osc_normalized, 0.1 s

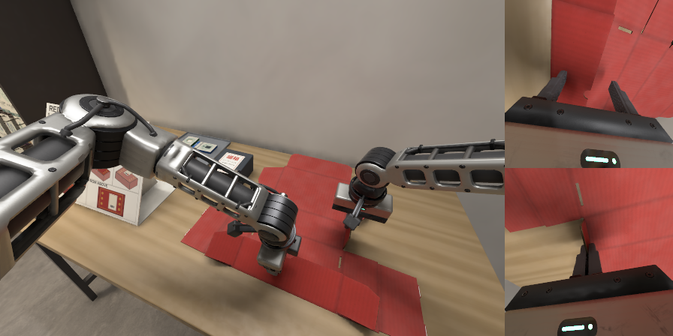R 537 -126 68, 19 -4 -98, 16 99 -1, 2. L 428 38 43, 33 -5 -94, 93 -13 33, 79. Base. Camera 123 23 510, 78 21 -59, 26 -97 0

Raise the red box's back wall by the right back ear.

[-0.064, 0.009, 0.007, -0.018, -0.115, 0.001, 1.00, 0.000, 0.000, 0.000, 0.000, 0.000, 0.000, -0.45, 0.000, 0.000, 0.000]
